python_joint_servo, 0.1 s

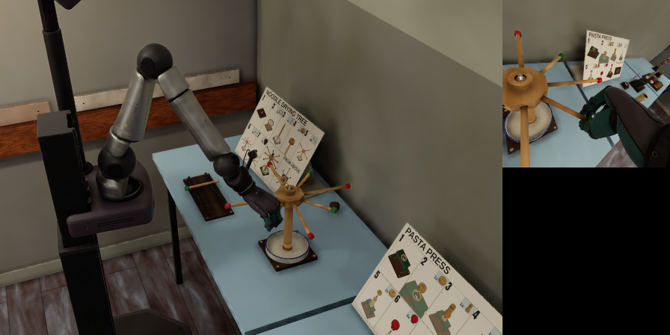R joints 13 24 -22 120 -80 -8 103, 477 -227 1001, 15 14 -98, 70 -72 0, 6, tips 14 37 124, 21 56 126, 4 60 126, -12 49 118, -28 66 109. Torso joints 741. Base. Camera 14 -1545 2115, 24 80 -55, 96 -30 0
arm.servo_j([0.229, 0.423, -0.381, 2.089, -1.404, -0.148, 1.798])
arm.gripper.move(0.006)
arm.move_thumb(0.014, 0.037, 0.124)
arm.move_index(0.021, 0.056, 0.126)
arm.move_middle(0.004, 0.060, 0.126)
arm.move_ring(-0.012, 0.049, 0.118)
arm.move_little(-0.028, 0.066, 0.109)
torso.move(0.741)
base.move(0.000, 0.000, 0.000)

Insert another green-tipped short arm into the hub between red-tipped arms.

arm.servo_j([0.325, 0.465, -0.348, 2.010, -1.611, -0.268, 1.856])
arm.gripper.move(0.000)
arm.move_thumb(0.014, 0.050, 0.119)
arm.move_index(0.020, 0.049, 0.125)
arm.move_middle(0.005, 0.053, 0.123)
arm.move_ring(-0.011, 0.048, 0.118)
